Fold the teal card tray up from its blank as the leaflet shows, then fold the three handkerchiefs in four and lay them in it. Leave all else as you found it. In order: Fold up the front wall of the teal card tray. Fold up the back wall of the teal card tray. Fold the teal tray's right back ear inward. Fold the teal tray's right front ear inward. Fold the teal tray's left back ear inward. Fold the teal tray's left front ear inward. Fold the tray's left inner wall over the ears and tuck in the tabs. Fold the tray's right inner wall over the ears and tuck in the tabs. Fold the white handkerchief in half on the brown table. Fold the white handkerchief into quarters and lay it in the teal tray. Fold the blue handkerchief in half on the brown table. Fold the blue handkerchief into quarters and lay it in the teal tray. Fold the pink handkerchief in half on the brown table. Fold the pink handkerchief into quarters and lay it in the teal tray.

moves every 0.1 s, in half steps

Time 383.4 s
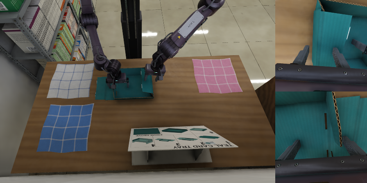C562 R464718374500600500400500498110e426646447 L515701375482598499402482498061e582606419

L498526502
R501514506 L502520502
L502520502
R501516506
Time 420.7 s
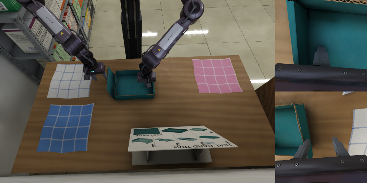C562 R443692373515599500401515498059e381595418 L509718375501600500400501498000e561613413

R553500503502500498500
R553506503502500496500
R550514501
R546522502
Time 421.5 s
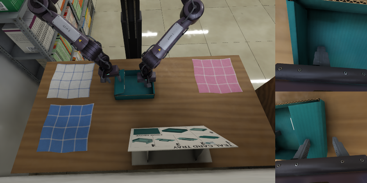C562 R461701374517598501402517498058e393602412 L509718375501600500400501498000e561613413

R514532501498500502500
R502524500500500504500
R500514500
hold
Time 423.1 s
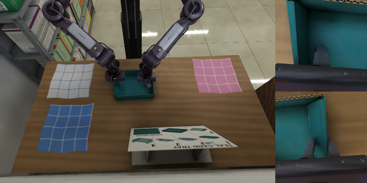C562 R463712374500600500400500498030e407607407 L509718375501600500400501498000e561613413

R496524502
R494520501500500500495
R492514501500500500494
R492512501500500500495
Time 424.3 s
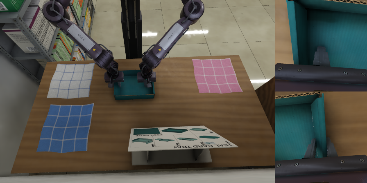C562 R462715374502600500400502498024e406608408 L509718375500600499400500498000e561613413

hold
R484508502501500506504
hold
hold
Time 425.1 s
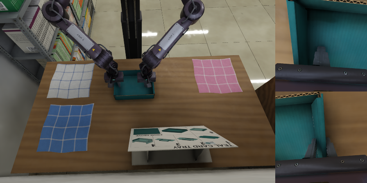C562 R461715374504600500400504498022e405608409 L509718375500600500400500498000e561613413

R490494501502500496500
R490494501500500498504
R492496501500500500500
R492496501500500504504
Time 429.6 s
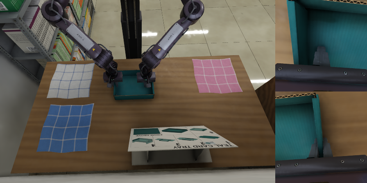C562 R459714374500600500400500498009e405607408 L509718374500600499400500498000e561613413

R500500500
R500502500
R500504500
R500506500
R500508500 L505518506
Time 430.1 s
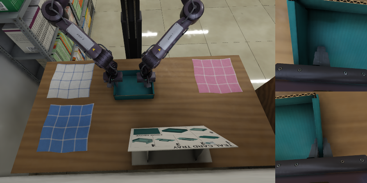C562 R459714374500600500400500498009e405607408 L509718374500600499400500498000e561613413

R500510500
R500512500
R500514500
R500516500
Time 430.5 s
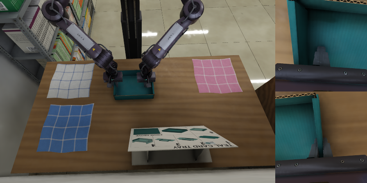C562 R459714374500600500400500498009e406607408 L509718374500600499400500498000e561613413

R500518500
R500520500
R500520500
hold
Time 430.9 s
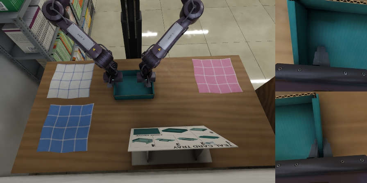C562 R459715374500600500400500498009e406607408 L509718374500600499400500498000e561613413

hold
hold
hold
hold
R500514502500500500490
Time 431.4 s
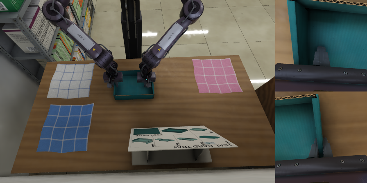C562 R459715374500600500400500498009e406607408 L509718374500600499400500498000e561613413

R500508502500500500517
R500502502
R500498502
hold
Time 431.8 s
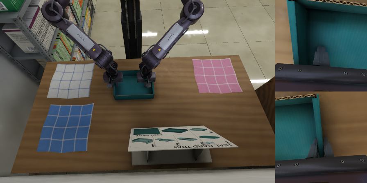C562 R459714374500600500400500498020e405607408 L509718374500600499400500498000e561613413

R502492502 L505516506
R502468502
R502442500
R500436500
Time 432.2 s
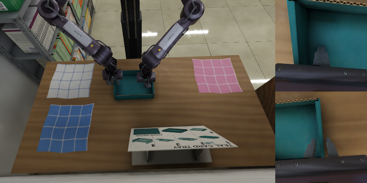C562 R460706374500600500400500498026e403604407 L509718374500600499400500498000e561613413

R500446502502500500484
R500468502
R502488502500500500474 L505518506
hold
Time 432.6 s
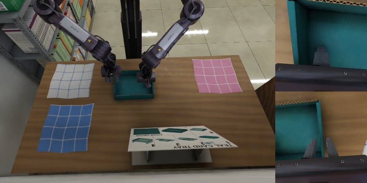C562 R460700374500600500400500498025e401601407 L509718374500600499400500498000e561613413

R500502500
R500506500
R500508500
hold
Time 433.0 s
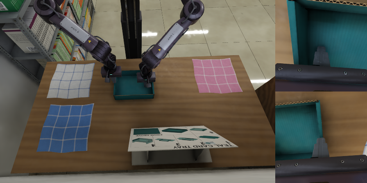C562 R459701374500600500400500498000e401601407 L509718374500600499400500498000e561613413

R502502502
R502500502
hold
R500500500
R500508500
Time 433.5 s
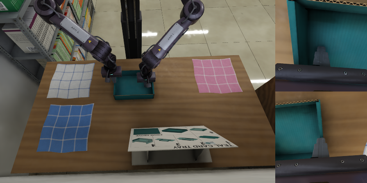C562 R460701374500600500400500498000e401601407 L509718374500600499400500498000e561613413

R500514500
R502512502
R500510502
R500512502
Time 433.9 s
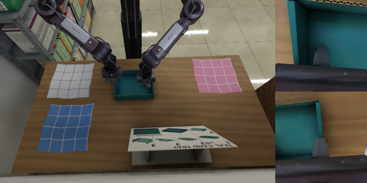C562 R460702374500600500400500498000e402602407 L509718374500600499400500498000e561613413

R500514502
hold
hold
R498514502
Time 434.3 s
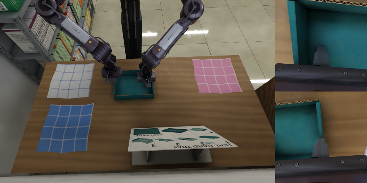C562 R460702374500600500400500498000e402602407 L509718374500600499400500498000e561613413

hold
hold
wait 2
R500492502 L503496506
R500470502500502500510 L501472506502498500500
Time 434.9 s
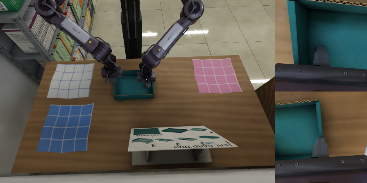C562 R460702374500600500400500498000e401602407 L509718375500600500400500498000e562613413

R500462500500510500507 L494442503500492500500
R499468506500518500510 L491422507498484500500
R497478508500526500500 L485420511500476500500
R495488507500532500516 L481428514500468500510e499476486
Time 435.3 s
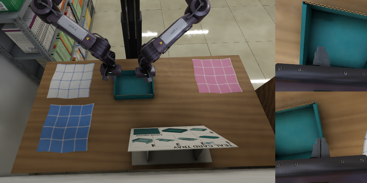C562 R459695374500600500401500511006e399600407 L507703375500600500401500486000e566609412

R494494503500534500500 L479452512500464500507e493474485
R492496503500534500506 L481476512502464500511e487478485
R490494505500534500500 L483488512502466500500e485484487
R487494507500534500506 L483490512500466500518e485486487
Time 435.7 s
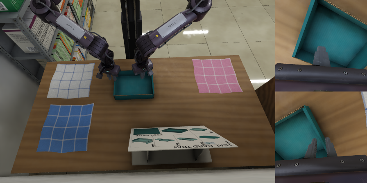C562 R457694374500600500407500537022e397601409 L502696378500600500408500460005e565604409

R485494507500534500500e492494501 L483492514500464500500e485486489
R483494508500532500505e492484499 L485492511500464500522e485486489
R483496508500532500500e490490501 L485492511500466500500e485484489
R481496508500534500506 L485494511500466500507e485486489
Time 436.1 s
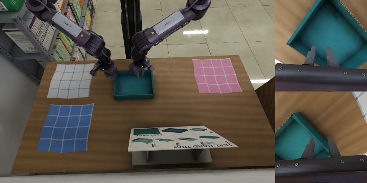C562 R454693376501600500419500559033e393599410 L499694380500600500422500437026e562601407

R479496508500534500500 L485494511500464500500e485486491
R477496510500532500506 L485494511500464500507e485486491
R475498512500532502500 L487496511500466500500e487494495
R473498513500534502506 L487496511500466500507e485498495
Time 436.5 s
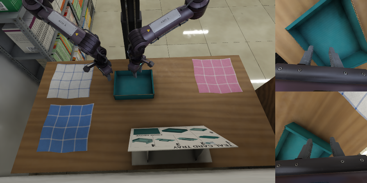C562 R448692377500600500437500578045e389599413 L495693382500600500442500418040e560598406

R471496511500534500500 L487496511500464500500e488500497
R469498511500534500506 L487496511500464500507e490500497
R467498513500534500500 L489498511500466500500e490498497
R465498513500532500506 L489498511500466500507e490498497
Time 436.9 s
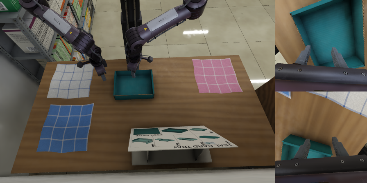C562 R441692380500600500460500592057e383599418 L492693384500600501466501406054e558598405

R465498513500532500500 L489498511500466502500e492500499
R463498514500532500505 L489498511500466502506e494498499
R465498513500530500500 L493498511500468500500e490498497
R467500513500528500500 L495498509500472500503e490496497
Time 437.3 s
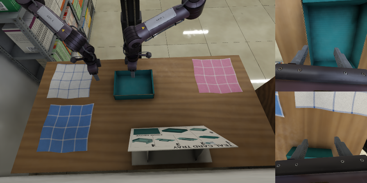C562 R433692382501600500484500599068e377598423 L490692386500600501492501400067e556597405

R475498510500522500500 L495498507500478500500e494498499
R483498508500514500500 L497498506500484500500
L500500504500492500500
R500498504500502502503
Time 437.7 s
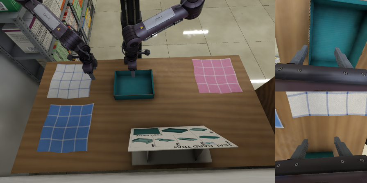C562 R428692383501600500495500600068e374597426 L489692387500600501505501400070e555597404

hold
R502500502500500500500
hold
hold
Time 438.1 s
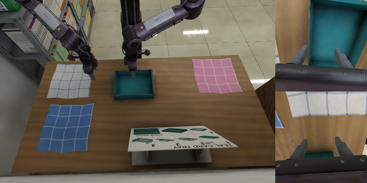C562 R429692383500600501496500600071e374597426 L489692387500600501504501400070e555598404

hold
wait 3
R502496504 L504498504
R505496506 L506498503
hold
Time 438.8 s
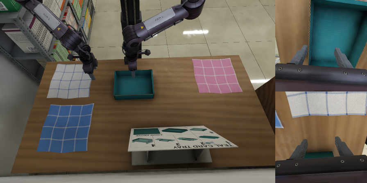C562 R429692384500600500496500600071e374597426 L489692387500600501504501400070e556598405

hold
hold
R506500481500492500500 L502500498500492500500
R512502459500484500500 L501502494500484500500
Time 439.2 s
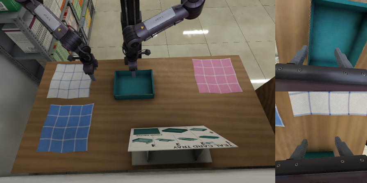C562 R429692381501600501492500600071e375597425 L489692386500600501509501400070e556598405

R520504438500476500500 L503504490500476500500
R525504425498470500500 L505504485498470500500
R527504419498466500500 L504504484498468500500
R525504419498466500500 L505504485500466500500
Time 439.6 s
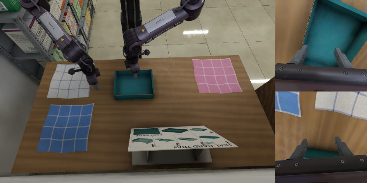C562 R434694364501600501469500595071e385598416 L490694383500600500531500405070e555599405

R523504427498470502500 L503504488500470500500
R520504436498474502500 L501504490498474500500
R517502450498480500500 L501502492498480500500
R513500465498486500500 L503502494500486500500
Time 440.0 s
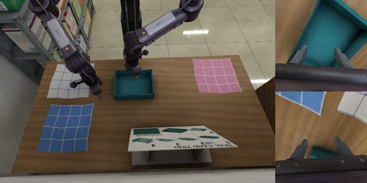C562 R438695350500600500452500588071e398598407 L490695380500600500548500412070e555601406

R507498485500492500500 L502500500500492500500
hold
R500498502
hold
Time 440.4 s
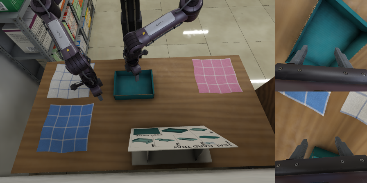C562 R438695349500600500450500587071e400598406 L490695380500600500550500413070e554601406

hold
hold
B501499493
B502496480
B504493466
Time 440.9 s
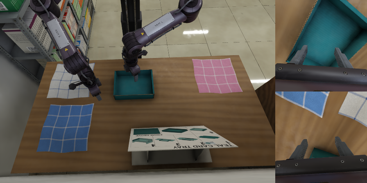C562 R435695350500600500452500588071e398598408 L487695379500600500548500412070e552601403

B505490454
B507487444
B507486436
R498498504 L498498502 B508485431
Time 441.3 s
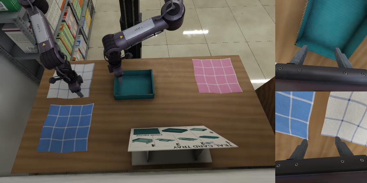C562 R406695357500600500468500595071e380598421 L463695378500600500532500405070e531601391

B508484428
B508484429
B507485431
B506487437
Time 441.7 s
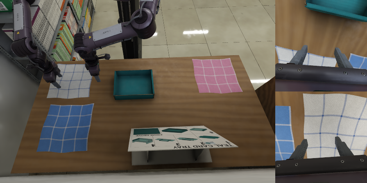C562 R372695375500600500489500599071e360598443 L431695382500600500511500401070e501601380

B506488444
B505491455
B504493467
B502496481
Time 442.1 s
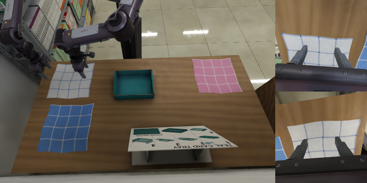C562 R353695389501600500503500600071e350598459 L413695389500600500497500400070e481601377

hold
hold
R504526502 L504528502 B500500500
R500556502 L500558504
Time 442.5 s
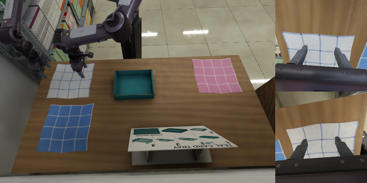C562 R351697391500600500505500600071e350599460 L411697390500600500495500400070e479603377

R498568504 L496568504
R498566502 L496566504
R502566502500502502500 L500566504
R504558502 L502560504500502500500
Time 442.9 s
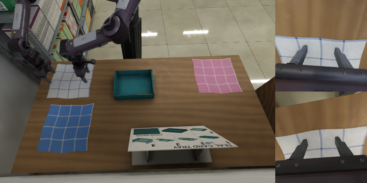C562 R350713391500600501506499600071e357606456 L410713391500600500495500400070e476610382

R504534502 L504536502
hold
R502496502498500500500
hold
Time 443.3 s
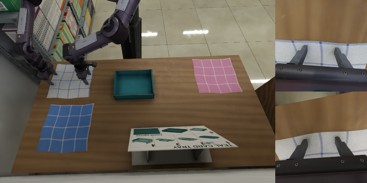C562 R350718391500600500506500600071e359608454 L410718391500600500494500400070e475612384

hold
R502498502
hold
L504500500
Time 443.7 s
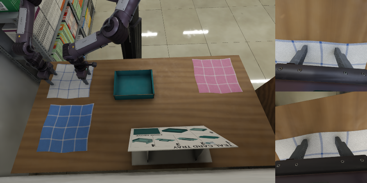C562 R350718391500600500506500600071e359608454 L410717391500600500494500400070e475612384

L504502502
R502500504
L502502502
L502502500
